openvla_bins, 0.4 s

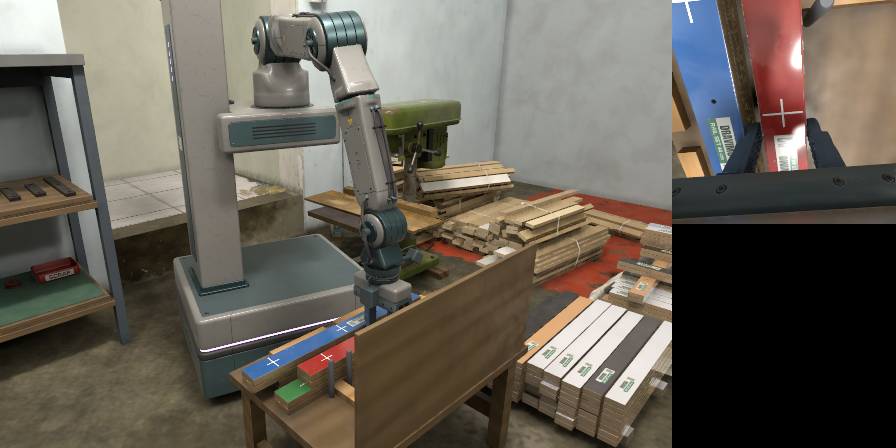R 90 217 972, 2 95 33, 66 23 -71, 46. Base. Camera 831, -1 -94 -33

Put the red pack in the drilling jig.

128 128 128 128 128 128 13 128 128 128
